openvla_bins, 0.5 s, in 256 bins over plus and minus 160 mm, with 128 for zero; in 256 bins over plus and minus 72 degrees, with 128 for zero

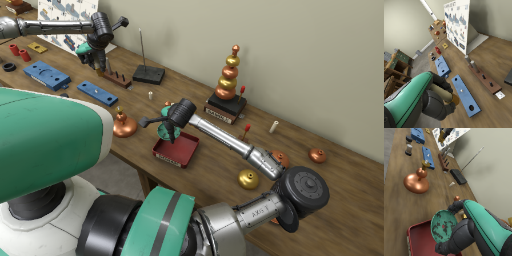R -82 8 789, -6 63 78, -31 -75 58, 75, tips 16 1 125, 24 92 125, 6 91 125, -10 43 56, -22 42 51. L -355 -233 832, -7 62 78, 84 46 -29, 20, tips 15 -29 124, 23 -64 126, 6 -64 126, -10 -43 56, -22 -42 51. Base. Camera 717, 6 -62 -79

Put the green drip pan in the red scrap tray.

151 151 126 128 127 128 159 127 128 128 128 128 128 128 128 128 128 128 128 128 128 128 128 128 128 128 128 128 15 129 128 128 128 129 127 128 128 128 128 128 128 128 128 128 128 128 128
